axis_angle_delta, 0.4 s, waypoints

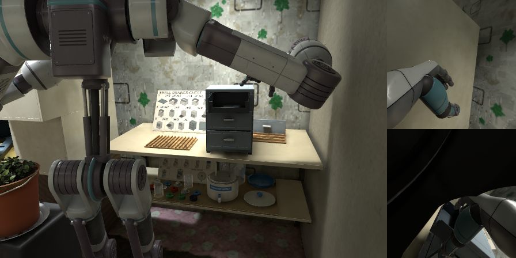R 409 -564 1101, 20 35 -92, 3 93 36, 85, tips 21 -14 152, 21 129 153, 8 54 93. L 656 298 1217, 79 -11 -60, -47 -73 -49, 56, tips 22 -20 153, 30 -96 155, 6 -96 154. Base. Camera -828 -343 1253, 96 6 -27, 5 -100 -3

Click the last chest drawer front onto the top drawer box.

right position: 1.5 -1.4 1.1; rotation: -0.41 -0.72 -0.56 5.4; gripper: 6.9; thumb: 0.0 1.1 0.2; index: 0.0 -1.3 0.2; middle: 0.0 0.0 0.0
left gripper: 5.6; thumb: 0.0 0.0 0.0; middle: 0.0 0.0 0.1
base: 0.0 0.0 0.0
